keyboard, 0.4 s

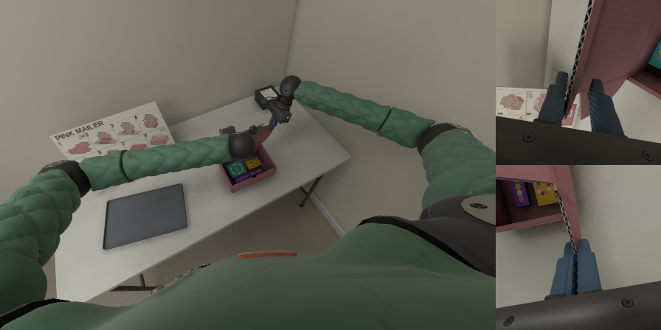R 106 700 638, -29 95 -11, -46 -3 89, 2. L -94 636 512, -36 67 65, 30 74 -60, 24. Base. Camera 880, 0 85 53, 100 0 0

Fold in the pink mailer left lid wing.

R> x2 L> a39 s15 k11 e3 l11 x1
